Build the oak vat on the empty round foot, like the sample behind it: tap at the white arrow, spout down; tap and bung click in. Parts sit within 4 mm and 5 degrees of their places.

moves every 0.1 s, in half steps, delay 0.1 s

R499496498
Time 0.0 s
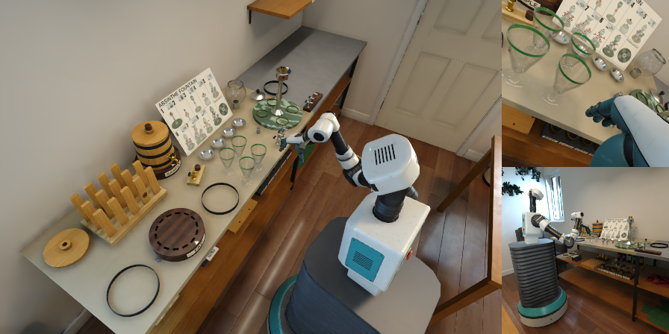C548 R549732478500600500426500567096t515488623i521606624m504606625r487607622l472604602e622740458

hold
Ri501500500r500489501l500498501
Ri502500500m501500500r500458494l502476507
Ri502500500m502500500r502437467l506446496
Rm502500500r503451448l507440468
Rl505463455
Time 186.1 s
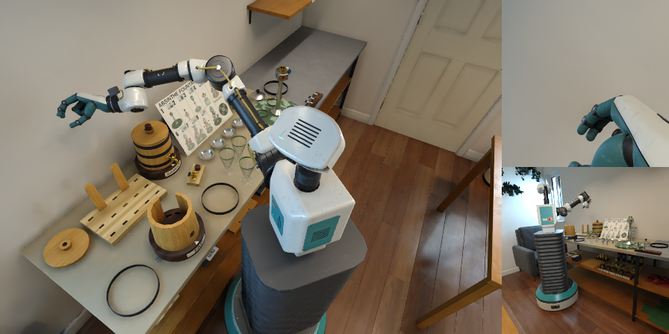C548 R351650433434535434425463555034t515522625i523571625m506571625r490540566l478539560e476626466

R518440461430490502500
R519434467421490503500
R520424475415490503500
R523418485409490502500
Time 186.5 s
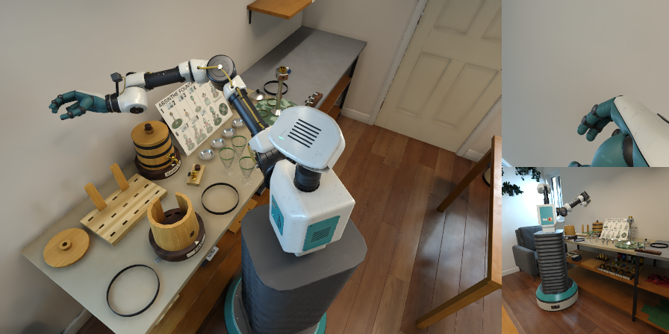C548 R354637427438500421422490561034t515522625i523571625m506571625r490540566l478539560e477626466

R524414497403488504500
R525414513397486504500
R525416528391486506500
R525422542389488506500
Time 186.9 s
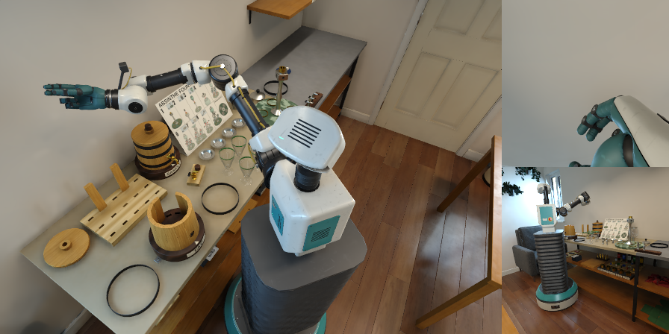C548 R358618429445447436417529547034t515522625i523571625m506571625r490540566l478539560e478626468

R523434556390488508500
R523444570388488511500
R524460579388490511500
R524476585389492513500
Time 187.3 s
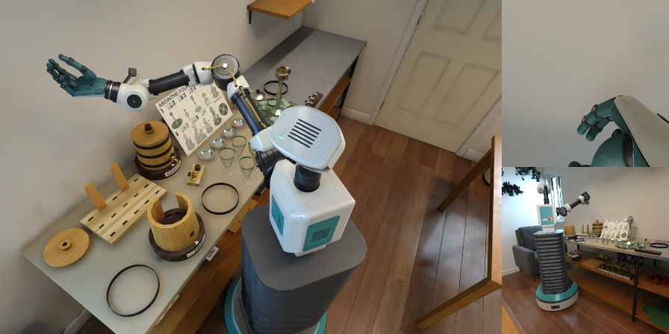C548 R363604446453412499412547502034t515522625i523571625m506571625r490540566l478539560e480628470

R522494587391494514500
R522508587394496515500
R523524583398500516500
R523536575405504516500
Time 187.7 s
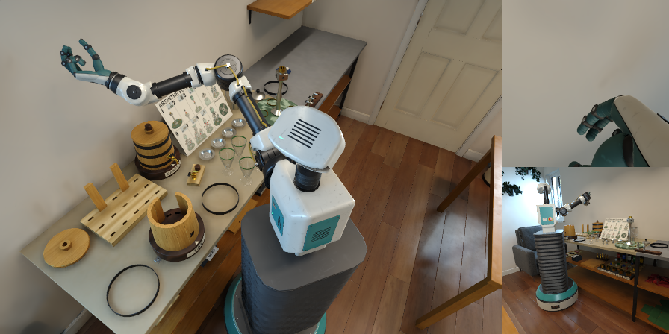C548 R367606467460430559408527470034t515522625i523571625m506571625r490540566l478539560e482629472

R525546568409506517500
R526552557415508517500
R525554549423512515500
R525556541431514514500
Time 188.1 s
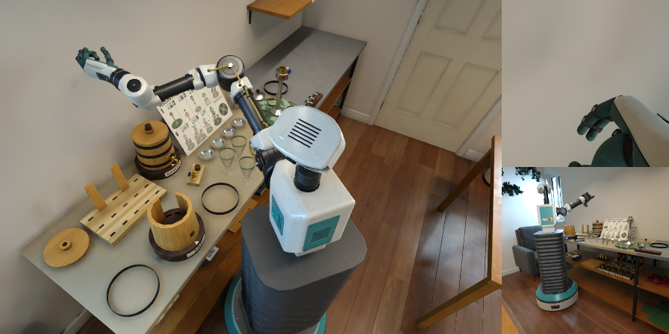C548 R372619481470474592405496468034t515522625i523571625m506571625r490540566l478539560e483630474

R524556532437514513500
R524552524445514510500
R522546516453514510500
R520538511462514507500
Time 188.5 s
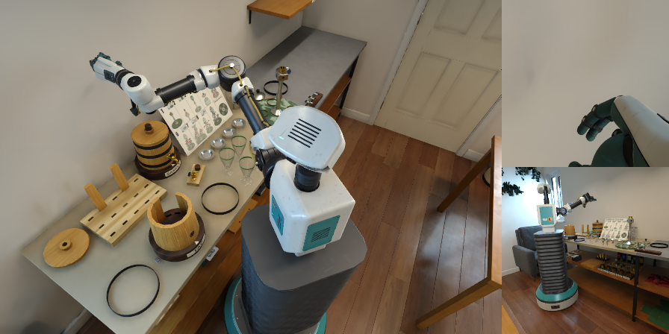C548 R376631487479507598404480481034t515522625i523571625m506571625r490540566l478539560e484631474

R517530507470512505500
R516522504476508505500
R511514501484506503500
R508506500492504500500
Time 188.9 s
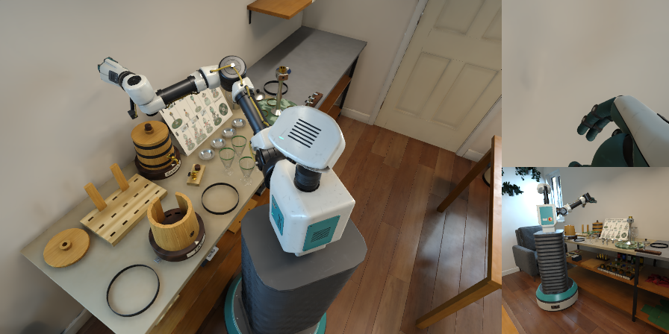C548 R379639489486527595404473493034t515522625i523571625m506571625r490540566l478539560e485631475

R504500499
hold
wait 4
R502494499
hold
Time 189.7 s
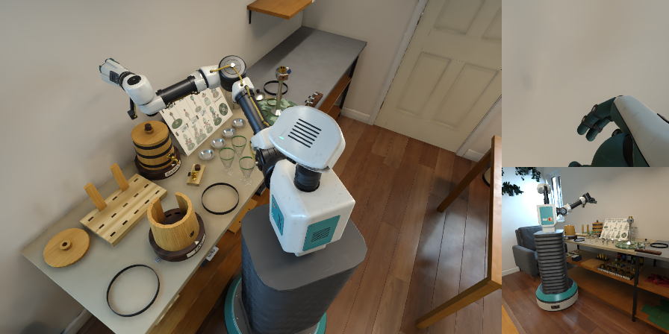C548 R379639489487528595404473494034t515522625i523571625m506571625r490540566l478539560e485631475

hold
hold
R516484524492504515500
R531474553485510527500
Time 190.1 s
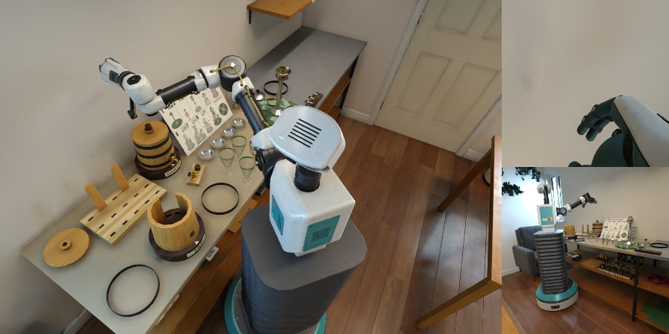C548 R380638490487529595405470496034t515522625i523571625m506571625r490540566l478539560e485632476

R537474568483512532500
R537480562484512530500
R535486552484512530500
R531490547484514530500
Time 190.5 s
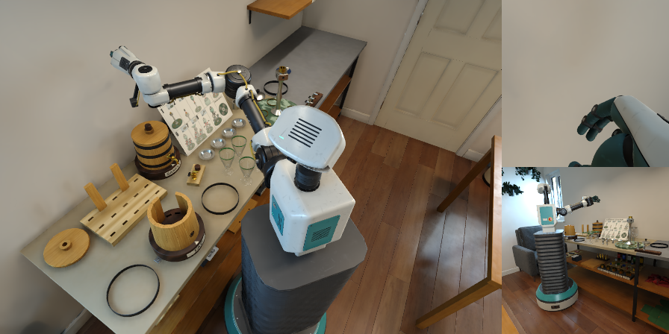C548 R386635502487537592412453507034t515522625i523571625m506571625r490540566l478539560e488643482

R530496543483514528500
R529502541483512528500
R526508538481512529500
R522512533481512529500
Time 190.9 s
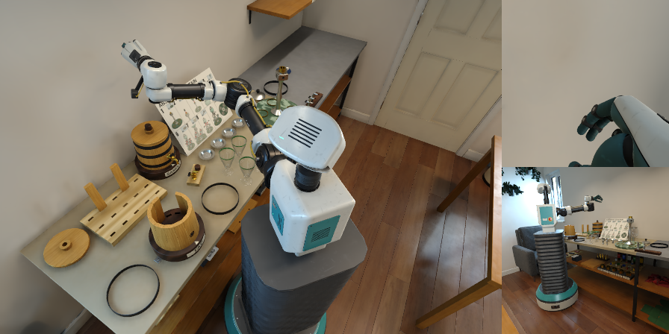C548 R392636511486546587425438521034t515522625i523571625m506571625r490540566l478539560e488658485

R518514524481512527500
R513518515479512527500e464574477
R509516508478512525500
R506518500478512525500e473544479
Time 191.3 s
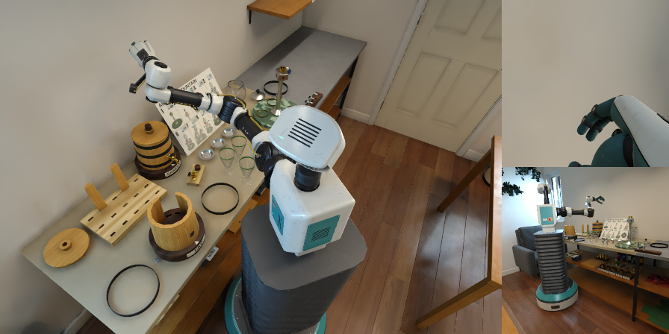C548 R395641516482558580442428539034t515522625i523571625m506571625r490540566l478539560e481677482

R505518494478512525500e464548471
R498518488478512525500
R491516478476510526500
R488512466476508526500
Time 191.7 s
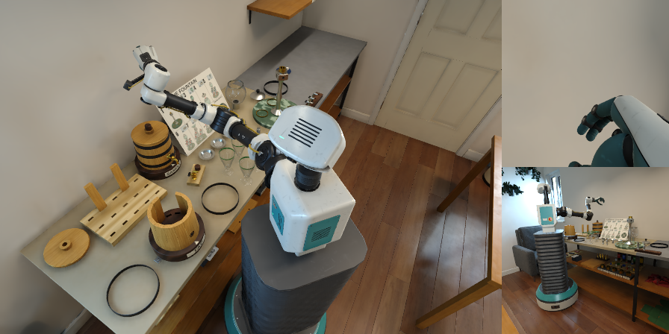C548 R395645515478565572457427553034t515522625i523571625m506571625r490540566l478539560e475685477

R484506455476508526500
R481498445475508526500
R480490433474506525500
R480480427476506524500
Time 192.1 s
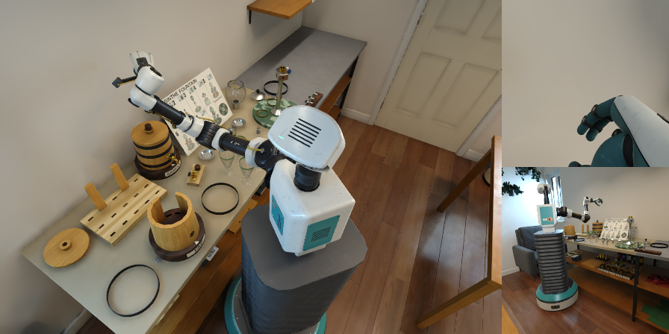C548 R390647503467573559475433569034t515522625i523571625m506571625r490540566l478539560e458693459

R481468418476504524500
R484460413475502522500
R490452411479502521500
R494448412481502520500
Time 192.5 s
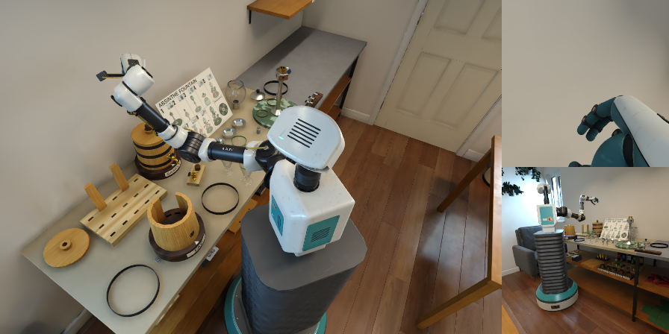C548 R386641488458576549485441579034t515522625i523571625m506571625r490540566l478539560e447690443

R501442414483500520500
R506440417484498517500
R511436419484498517500
R516434420486498517500
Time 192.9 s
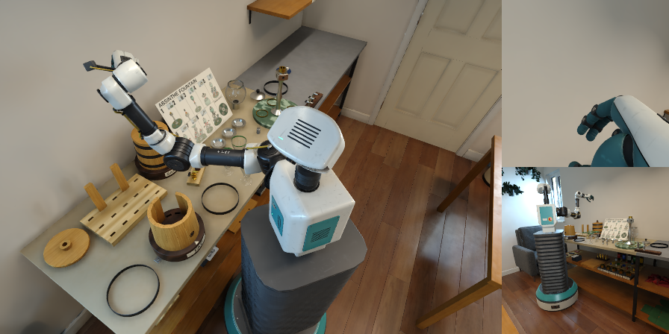C548 R385630470448575540493450586034t515522625i523571625m506571625r490540566l478539560e439682425

R521434423488498514500
R521440431489498512500
R514460458494500508500
R507482483497500505500
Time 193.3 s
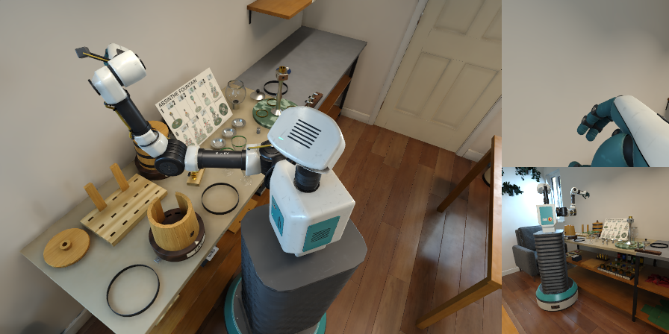C548 R388617454440573533497457590034t515522625i523571625m506571625r490540566l478539560e437669409

hold
hold
R504498499
hold
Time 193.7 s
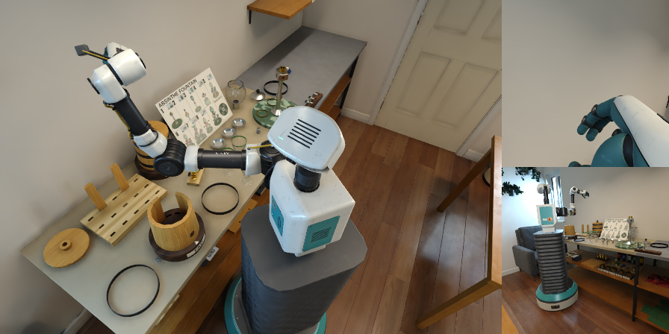C548 R388617455439573532497457590034t515522625i523571625m506571625r490540566l478539560e437669409

R500504494499498498500
R493520490498494494500
R483542484497488490500
R473560479496484487500
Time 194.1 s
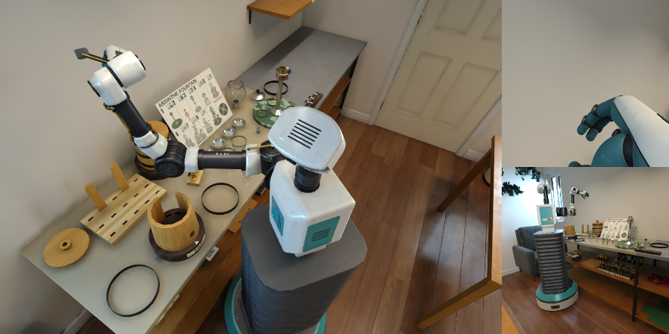C548 R387620453440574530493458591034t515522625i523571625m506571625r490540566l478539560e437670409

R465574475495480485500
R462582472497478482500
R460586470496476480500
R459588468494476481500
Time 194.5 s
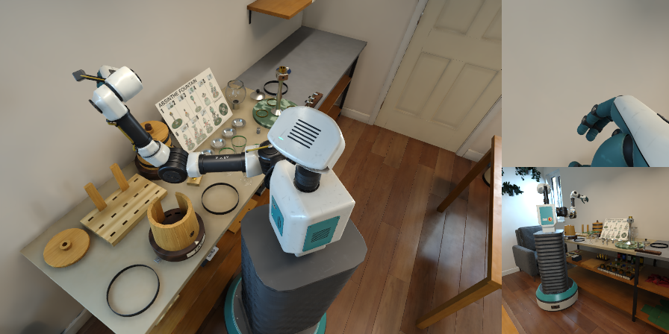C548 R378639447447583518473463589034t515522625i523571625m506571625r490540566l478539560e438683411

R459586468494476481500
R459586468494476481500
R459588468494476481500
R459588468494476481500
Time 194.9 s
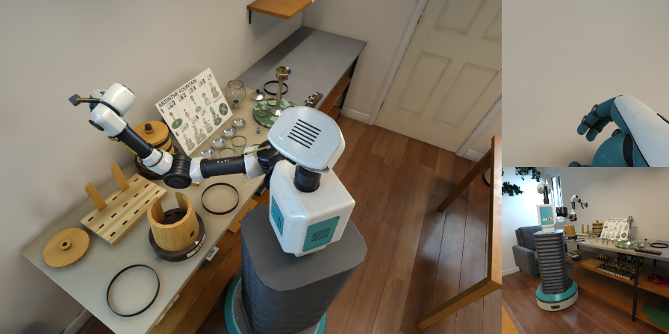C548 R369659441457590506453472584034t515522625i523571625m506571625r490540566l478539560e440692412

R460586470495476483500
R459588468495476483500
R459588468495476483500
R457588469494476481500
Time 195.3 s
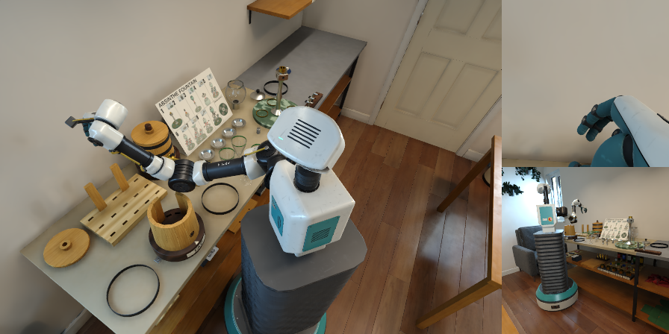C548 R361678434469595497437482575034t515522625i523571625m506571625r490540566l478539560e442698413

R457586469494476481500
R457586469494478481500
R459588468495476483500
R459588467495476483500
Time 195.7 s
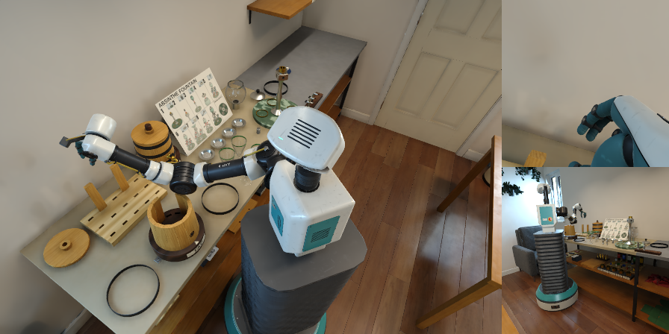C548 R353694429482598490425494566034t515522625i523571625m506571625r490540566l478539560e443699413

R462584470495478485500
R467576472496482487500
R476562482497486490500
R486548489498492494500
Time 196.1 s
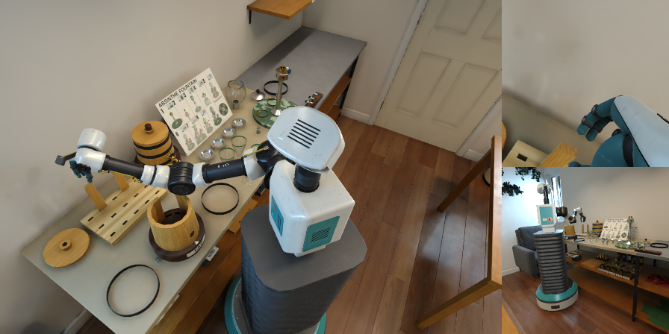C548 R345714422497599484415506553034t515522625i523571625m506571625r490540566l478539560e442696410

R494528493499496498500
R501510496
hold
hold
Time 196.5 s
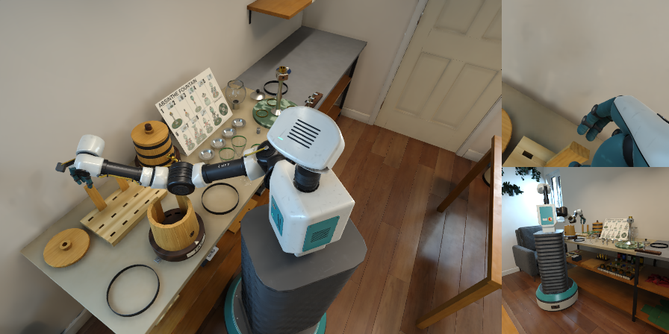C548 R344718422498599484415507551034t515522625i523571625m506571625r490540566l478539560e442696410

hold
hold
R502512501
R503528503
R505536503
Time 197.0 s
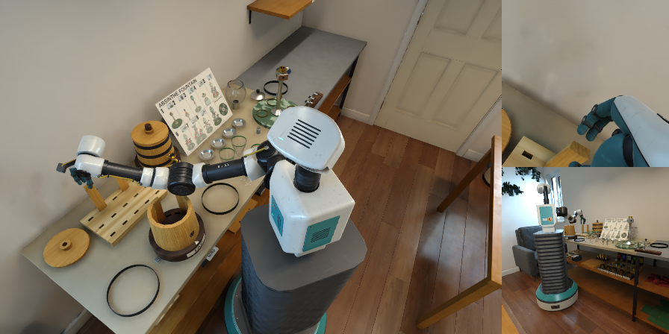C548 R344721422498599484415507552034t515522625i523571625m506571625r490540566l478539560e442698410

R504530501500502500500
R504514499
R504504499
hold
